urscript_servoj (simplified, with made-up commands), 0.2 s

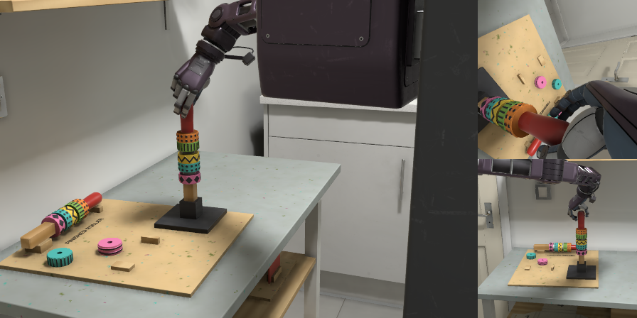R joints 72 58 -83 48 122 -63 -132, 568 -424 278, 52 -17 -83, -10 96 -26, 37, tips 13 15 104, 20 64 105, 5 64 105, -8 33 55, -18 33 50. Torso joints 882. Base. Camera -188 607 541, 50 -82 -29, -86 -51 -2
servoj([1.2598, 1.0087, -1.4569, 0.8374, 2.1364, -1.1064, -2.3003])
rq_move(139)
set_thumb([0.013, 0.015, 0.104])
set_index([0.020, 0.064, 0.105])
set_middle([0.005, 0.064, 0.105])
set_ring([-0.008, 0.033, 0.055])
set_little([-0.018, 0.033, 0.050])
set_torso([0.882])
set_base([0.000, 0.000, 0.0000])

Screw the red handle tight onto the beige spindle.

servoj([1.2525, 0.9748, -1.4300, 0.7525, 2.1555, -1.1848, -2.4446])
rq_move(167)
set_thumb([0.013, 0.017, 0.104])
set_index([0.020, 0.062, 0.105])
set_middle([0.005, 0.061, 0.106])
set_ring([-0.008, 0.034, 0.054])
